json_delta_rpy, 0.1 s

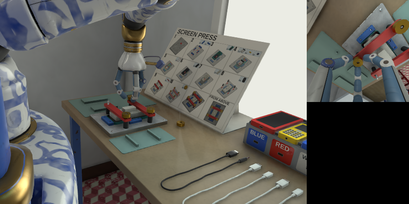R 385 -352 59, 1 0 -100, -51 86 -1, 31, tips 0 -23 147, 20 12 147, -20 12 147. Base. Camera -441 -117 359, 88 -33 -35, -33 -94 6

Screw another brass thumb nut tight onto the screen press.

{"arm": {"rotation": {"roll": 0.0, "pitch": 0.0, "yaw": 8.1}}}
